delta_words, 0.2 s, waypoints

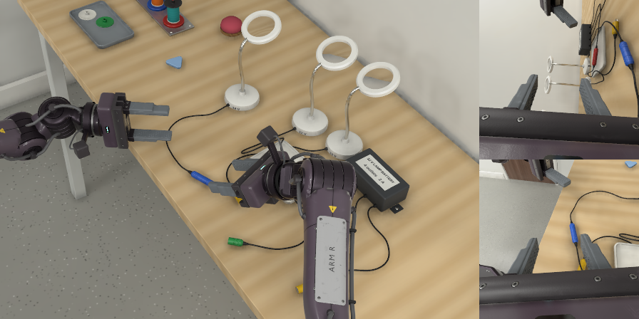R 17 997 876, -66 54 52, 61 0 79, 60. L -107 980 993, 100 -4 -7, 4 100 3, 60. Camera 1106, 3 74 68, 100 -4 0

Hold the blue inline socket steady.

done
